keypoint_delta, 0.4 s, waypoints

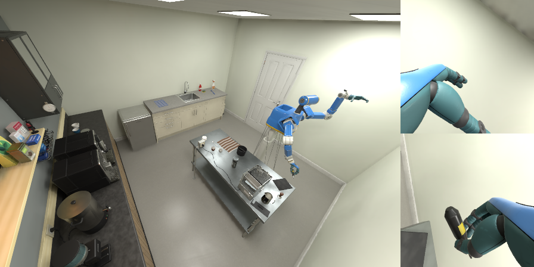R 1261 1363 985, -11 86 -50, 88 -14 -44, 15, tips 16 29 124, 22 61 125, 5 58 125. L 1814 543 1385, -49 14 -86, -80 32 50, 96, tips 15 12 123, 21 -106 124, 4 -106 125. Base. Camera 2400, 4 63 78, 100 -6 0

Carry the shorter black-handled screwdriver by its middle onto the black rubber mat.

R466620464458490517421495516t502514496i499490496m499497499 L500500501
